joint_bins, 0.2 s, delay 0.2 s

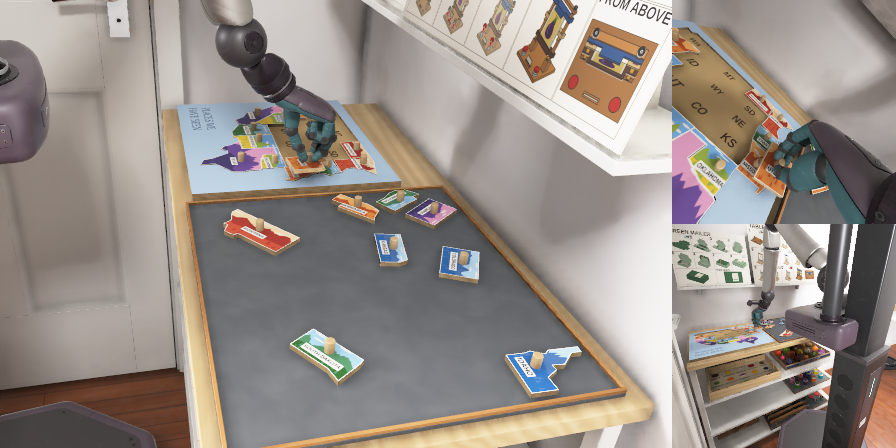R joints -20 48 -13 113 -4 -20 17, 556 77 60, 5 0 -100, 100 3 5, 4, tips 15 38 124, 24 58 125, 7 56 125, -11 43 56, -22 42 51. Torso joints 720. Base. Camera 165 -879 511, 37 79 -49, 92 -39 6

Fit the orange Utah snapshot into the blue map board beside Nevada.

92 140 106 110 157 147 133 0 128 128 128 128 128 128 128 128 128 128 128 128 128 128 128 128 128 128 128
